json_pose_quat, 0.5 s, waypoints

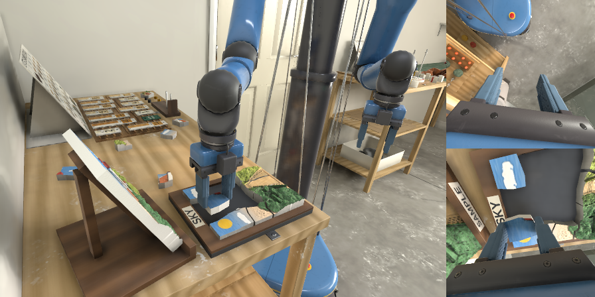R 625 -73 68, 0 0 -100, -83 56 0, 48. L 219 236 91, 0 0 -100, 1 100 0, 60. Base. Camera 1062 122 416, -83 -35 -44, -41 91 5
{"right": {"position": [0.625, -0.073, 0.068], "rotation": [0.002, 0.470, -0.882, 0.000], "gripper": 0.048}, "left": {"position": [0.219, 0.236, 0.091], "rotation": [0.000, -0.003, -1.000, 0.001], "gripper": 0.060}, "base": [0.000, 0.000, 0.000]}

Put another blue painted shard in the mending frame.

{"right": {"position": [0.626, -0.074, 0.066], "rotation": [0.024, 0.468, -0.883, 0.009], "gripper": 0.038}, "left": {"rotation": [-0.001, -0.002, -1.000, 0.001]}}
